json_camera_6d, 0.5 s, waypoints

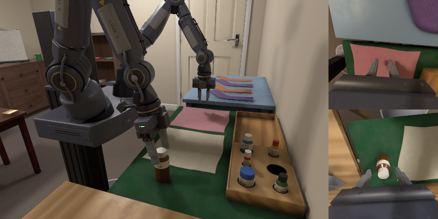R -10 120 577, 23 93 29, 35 -36 87, 70. L 206 -46 1071, 4 93 37, 93 10 -35, 28. Base. Camera 418, -4 -93 -37
{"right": {"position": [-0.010, 0.120, 0.577], "rotation": [-0.909, 0.099, 0.404, 0.347, -0.358, 0.867], "gripper": 0.070}, "left": {"position": [0.206, -0.046, 1.071], "rotation": [0.357, -0.357, 0.863, 0.933, 0.096, -0.346], "gripper": 0.028}, "base": [0.000, 0.000, 0.000]}

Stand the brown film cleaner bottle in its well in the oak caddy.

{"right": {"position": [-0.009, 0.146, 0.588], "rotation": [-0.909, 0.100, 0.405, 0.347, -0.358, 0.867], "gripper": 0.070}, "left": {"position": [0.206, -0.046, 1.072], "rotation": [0.357, -0.357, 0.863, 0.933, 0.097, -0.346], "gripper": 0.028}, "base": [0.000, 0.000, 0.000]}
